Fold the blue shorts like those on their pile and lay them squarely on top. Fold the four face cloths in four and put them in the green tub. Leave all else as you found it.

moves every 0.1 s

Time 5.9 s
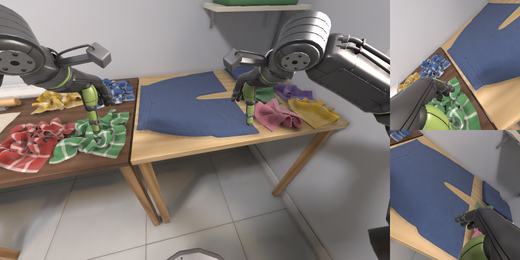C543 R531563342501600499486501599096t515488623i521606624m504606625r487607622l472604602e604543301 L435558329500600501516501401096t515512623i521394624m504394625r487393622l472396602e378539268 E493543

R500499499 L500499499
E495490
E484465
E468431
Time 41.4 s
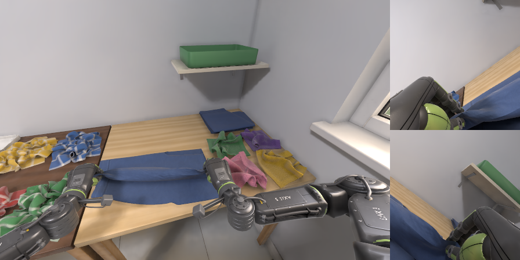C535 R508614346482575564480433572000t517539624i522553626m504552625r488547622l472549609e599584302 L401617344482574564520567428001t515464625i522448626m503449626r487453622l473451609e373585232 E485535

E513508
E537522
E560535
E566539
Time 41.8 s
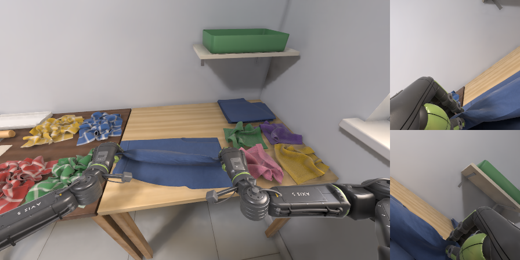C540 R527611344493575566492433574000t517540624i522553626m504552625r488547622l472549609e609581286 L421615359492574566508567426001t515464625i522448626m503449626r487453622l473451609e376583254 E494540

E550529
hold
hold
hold
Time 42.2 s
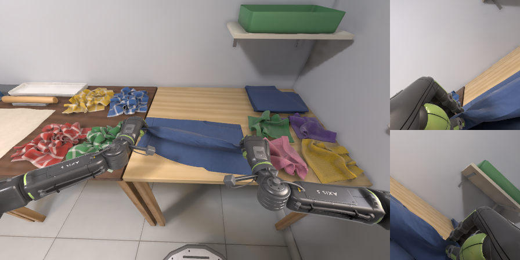C544 R542610341501575567502433575000t517540624i522553626m504552625r488547622l472549609e616580272 L439614370501574567498567426001t515464625i522448626m503449626r487453622l473451609e380581271 E502545

hold
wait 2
R500494502 L500496501499500500500
R500487505499500500500 L500494504
R501480509498500500500 L500491507498500500500
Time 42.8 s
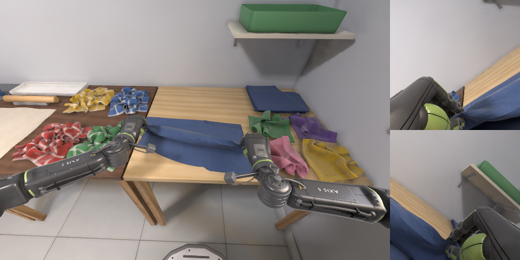C544 R543607342502575566502434575000t517539624i522553626m504552625r488547622l472549609e616579272 L439613371501575566498566425001t515464625i522448626m503449626r487453622l473451609e381580272 E502545

R501476512497500500500 L500489508496500500500
R501474514497500500500 L500488509496500500500
R501474514497500500500 L500488509496500500500
R501476515497500500500e499484510 L500489509496500501500
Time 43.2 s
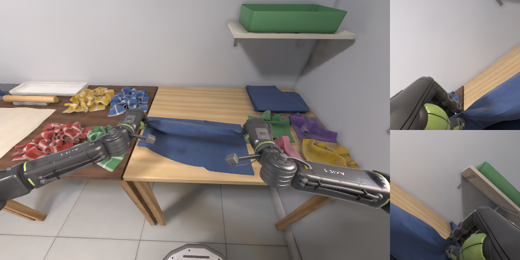C544 R543597348502578562502438578000t517539624i522553626m504552625r488547622l472549609e616573276 L439608375502579561499561421001t515464625i522448626m503449626r487453622l473451609e381577275 E502545

R501477515497500500500e499484510 L500489509497500501500
R501477516497500501500e498486509 L500490509497500500500
R501478517497500501500e497488509 L500490509497500500500
R501479519498500500500e496488510 L500490509497500500500
